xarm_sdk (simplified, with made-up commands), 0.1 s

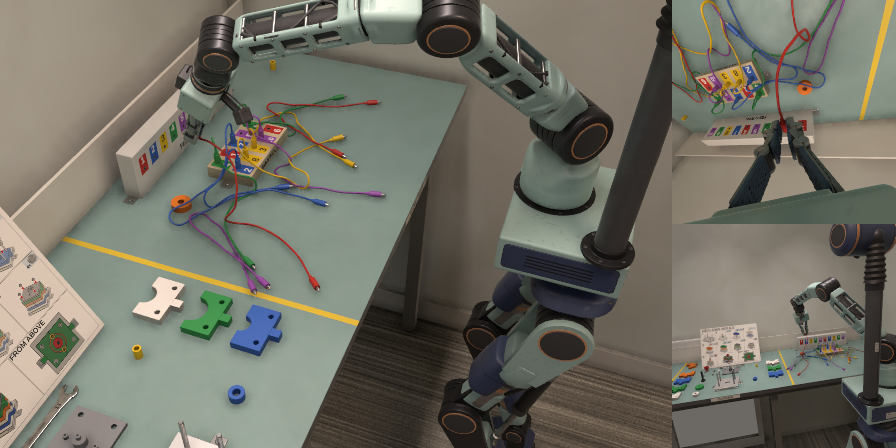R 688 172 1117, 43 -26 -86, 5 96 -26, 10. Base. Camera 26 1138 1928, 27 -69 -68, -93 -36 0
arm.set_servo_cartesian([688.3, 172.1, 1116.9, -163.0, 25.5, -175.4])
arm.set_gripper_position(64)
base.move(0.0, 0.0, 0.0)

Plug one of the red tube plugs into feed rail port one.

arm.set_servo_cartesian([717.0, 178.2, 1068.3, -160.0, 28.0, -170.9])
arm.set_gripper_position(0)
base.move(0.0, 0.2, 0.0)
